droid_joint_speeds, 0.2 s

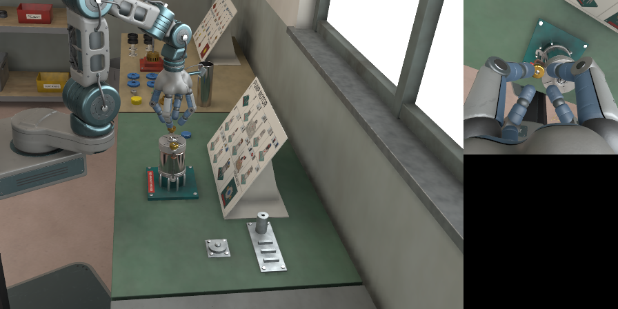R joints 53 -58 -7 131 0 56 143, 420 -109 204, 0 0 -100, -75 -67 0, 33, tips 0 -26 157, 26 0 157, 0 26 158, -26 0 158. Torso joints 580. Base. Camera -338 -1310 919, 55 66 -50, 80 -60 8

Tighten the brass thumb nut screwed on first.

[0.18, -0.12, 0.03, -0.03, -0.01, 0.00, -1.65, 0.80, 0.000, 0.000, 0.000, 0.000, 0.000, 0.000, 0.000, 0.000, 0.000, 0.000, 0.000, 0.000, 0.000, 0.000, 0.000, 0.00]
